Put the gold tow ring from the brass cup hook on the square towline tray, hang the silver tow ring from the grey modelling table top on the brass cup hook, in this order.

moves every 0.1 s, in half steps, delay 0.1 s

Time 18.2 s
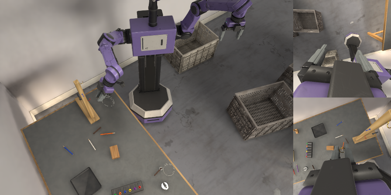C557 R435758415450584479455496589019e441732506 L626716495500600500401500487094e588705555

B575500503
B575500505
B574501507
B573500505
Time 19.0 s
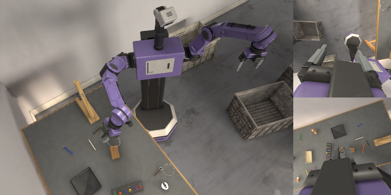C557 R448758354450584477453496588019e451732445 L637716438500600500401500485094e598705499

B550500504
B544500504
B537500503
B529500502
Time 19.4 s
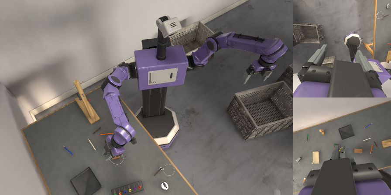C557 R453758332450584477452496588019e456732423 L641716419500600500401500484094e601705479

B520500502
B512500501
hold
R499496507
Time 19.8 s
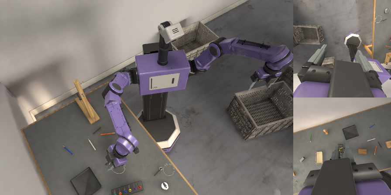C557 R456758322450584477451495587019e458732413 L643716410500600500401500483094e603705470

hold
hold
hold
hold
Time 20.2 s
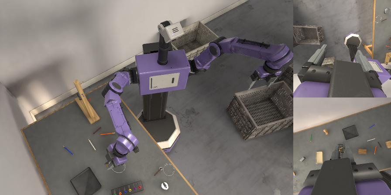C557 R456757323451584476451496587019e458731413 L643716411500600500401500483094e603705470

hold
hold
R495506504499504498500
R486518504498508496500
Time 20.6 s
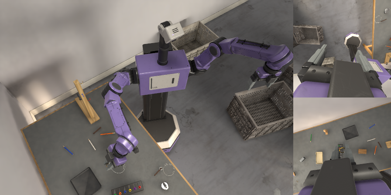C557 R456758323450584477451496587019e458731413 L643716410500600500401500483094e603705470

R472540506497516493500
R458562509496524491500
R441586515494532487500
R432604518491540484500e432520510
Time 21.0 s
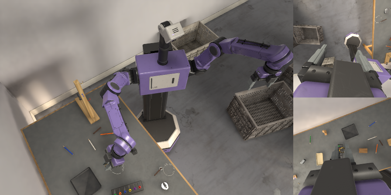C557 R453762324451585479457498590019e454732414 L643716410500600500401500483094e603705470

R424616520489544481500e426526510
R422622521489546479500e425532508
R419622520491548478500e432534510
R420622521491548480500e438538507
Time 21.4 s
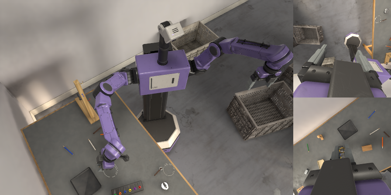C557 R442779326455588485479506597019e444735416 L643716410500600500401500483094e603705470

R420622521491548480500e444542507
R422622521491548480500e447544510
R419622520489548481500e449546509
R421622519489548481500e455548506
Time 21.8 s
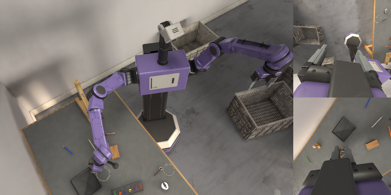C557 R429798330462592491505512599019e434741417 L643716410500600500401500483094e603705470

R421622519489548481500e457552506
R421622519489548481500
R421622519489548481500
R421622519489548481500
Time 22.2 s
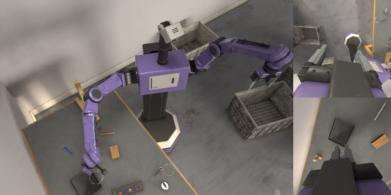C557 R417818332470595495532515593019e428749417 L643716410500600500401500483094e603705470

R426620516489546479500
R435618515489546479500
R448616511489546481500e489570496
R464612507489548481500
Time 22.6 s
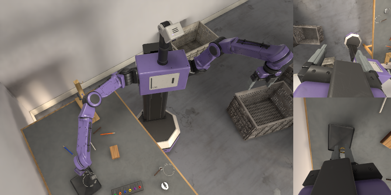C557 R405837335480598497557514581019e424758417 L643716410500600500401500483094e603705470

R480610504489548481500
R492606501489548481500
R500596500488542483500
R504582498489536485500
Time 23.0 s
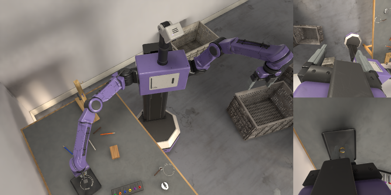C557 R401854336490599496577511563019e425770415 L643716410500600500401500483094e603705470

R503560497493528488500
R503542497494520492500
R502524499
hold
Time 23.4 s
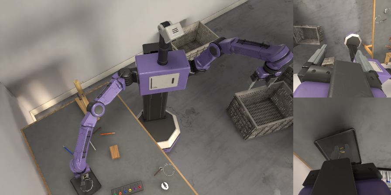C557 R401865336496600493587507548019e427777413 L643716410500600500401500483094e603705470

hold
hold
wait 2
R500504500
R500508500
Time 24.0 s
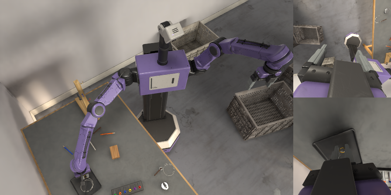C557 R401867336496600492588507546019e427778413 L643716410500600500401500483094e603705470

R500512500
R500514500
R500516500
R500516500
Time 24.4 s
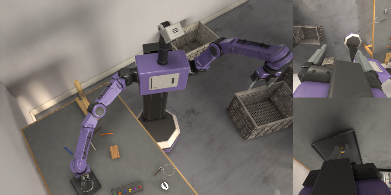C557 R401868336496600492588507546019e428780413 L643716410500600500401500483094e603705470

R500516500
R500514500
R500514500
R500516500
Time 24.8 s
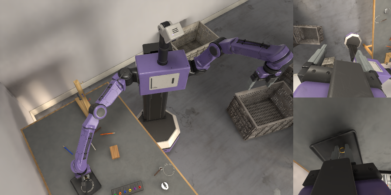C557 R401871336496600492588507546019e429782412 L643716410500600500401500483094e603705470

R500514500
R500500500
hold
hold
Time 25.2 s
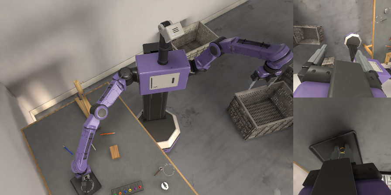C557 R401871336496600492588507546019e430783412 L643716411500600500401500483094e603705470

hold
hold
hold
R499498498
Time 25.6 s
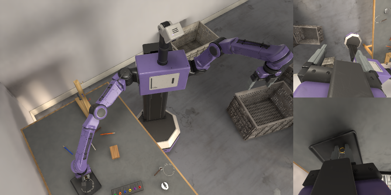C557 R401871336497600492588507546019e429782412 L643716410500600500401500483094e603705470

hold
hold
hold
hold
R500498500500500500510
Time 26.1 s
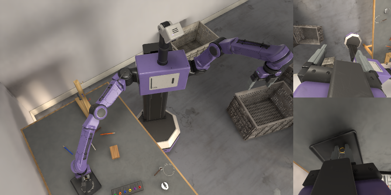C557 R401871336496600492588507546019e429782412 L643716410500600500401500483094e603705470

hold
R500500500
hold
R500498500
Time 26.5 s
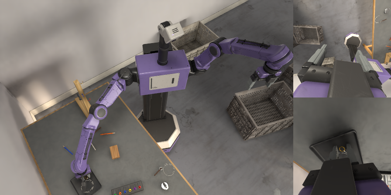C557 R401871335496600492588507546029e429782412 L643716410500600500401500483094e603705470

R500492500
R503478501500498500500
R505458502500494500500
R510434502500488500500
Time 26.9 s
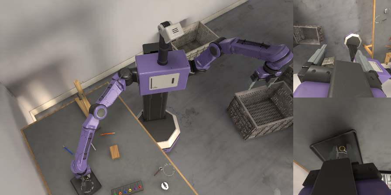C557 R401870335496600492588507546029e429782412 L643716410500600500401500483094e603705470

R514408503503482501500
R526394504503474501500
R539390505503466501500
R560400507503460501500e470432532
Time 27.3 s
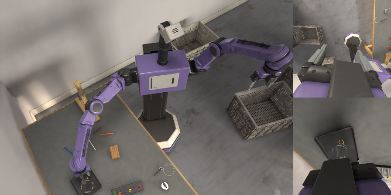C557 R403858336497600492584507554029e424771415 L643716410500600500401500483094e603705470

R580420509503458501500
R603446512504458500500
R623470512504456500500
R636486513504456500500
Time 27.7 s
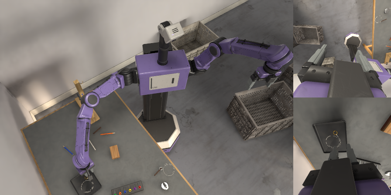C557 R414845337498600492571507570029e420761420 L643716411500600500401500483094e603705470

R643496515503456501500e518476490
R646498516503456501500e522480486
R647500517503458501500e527484482
R646498516502458499500
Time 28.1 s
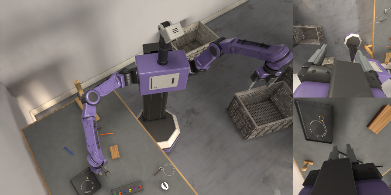C557 R435843339498600493552506585029e423756419 L643716410500600500401500483094e603705470

R646500516502458499500
R646500516504458498500
R646500516504456500500e556490467
R646500516503456501500e559496466
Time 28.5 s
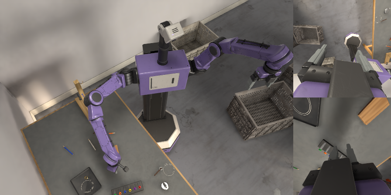C557 R458843341500600494531506595029e429753415 L643716411500600500401500483094e603705470

R646500516503456501500e564500466
R646500516503458501503e570500466
R646500516502458499500e575502466
R646500516502458499500e580504468
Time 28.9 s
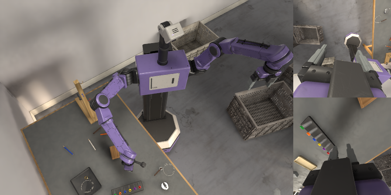C557 R480843343500600496508504600032e439752409 L643716410500600500401500483094e603705470

R646500516502456499500e583508471
R642502517503458501500e588514473
R640506516503458501500e590518477
R626516513503458501500e585530479
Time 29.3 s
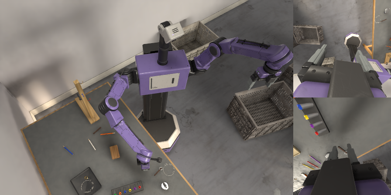C557 R503843346500600497485503599032e452753404 L643716410500600500401500483094e603705470

R608532512502456499500
R583550510502456499500
R558570508502458499500
R537580504502460499500
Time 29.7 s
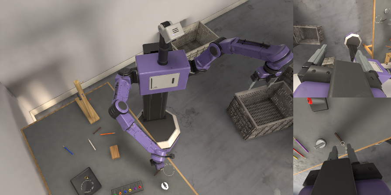C557 R521847348500600499463501593032e465759401 L643716410500600500401500483094e603705470

R523580503502464499500
R516568502500470500500
R510550502500478500500
R507532501
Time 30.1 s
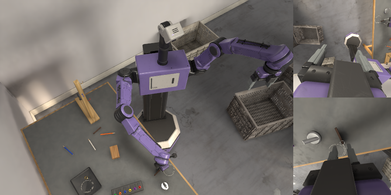C557 R526859349500600500445500583032e471767400 L643716410500600500401500483094e603705470

hold
hold
hold
hold
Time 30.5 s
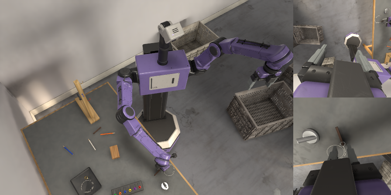C557 R527863349500600500440500580032e473770400 L643716410500600500401500483094e603705470

R498506501500498500500e496508500
R497514499500496500500e496516500
R496528500500494500500
R496538500500492500500
R498540501
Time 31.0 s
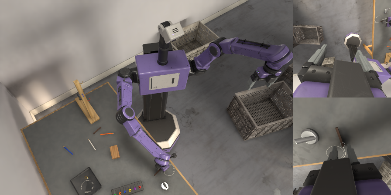C557 R527865349500600500439500579032e472772400 L643716411500600500401500483094e603705470

R498536501500496500497
R500526500498498501497
R501518502
R500510500
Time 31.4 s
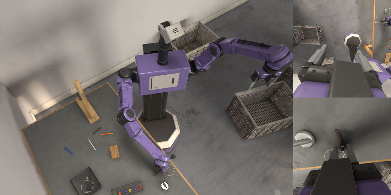C557 R526871349500600500437500578029e474776400 L643716410500600500401500483094e603705470

hold
hold
R500500500499500498497
hold
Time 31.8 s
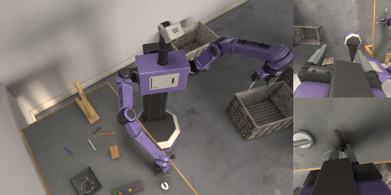C557 R527872349500600500437500577029e474776400 L643716410500600500401500483094e603705470

R500500500500500500497
hold
R500500500500500500497
hold
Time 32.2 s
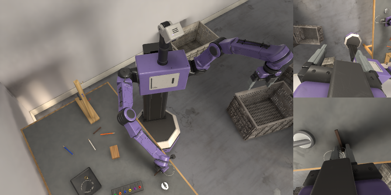C557 R527872349500600500437500577023e474776400 L643716410500600500401500483094e603705470

R500500500500500500497
hold
R500498500500500500497
hold
R500498500500500500497
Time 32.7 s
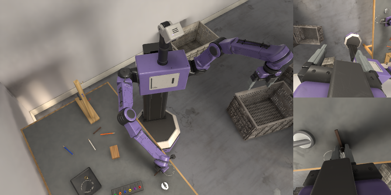C557 R527872349500600500437500577019e474776400 L643716410500600500401500483094e603705470

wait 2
R500498500
R498492501
R498480501
R498466501498498501500
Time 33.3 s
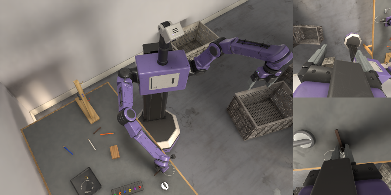C557 R527872349500600500437500577019e474776400 L643716410500600500401500483094e603705470

R500446500497494503500
R499430498495492504500e485454500
R498410496492488508500e482442503
R497398497491486510500e483436505
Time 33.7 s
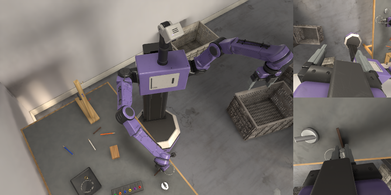C557 R526863348499600498435501576019e472771400 L643716410500600500401500483094e603705470

R497388497490484511500e486428508
R497386497490482511500e488428512
R497394497490484511500e490434513
R497408499491486510500e494446511
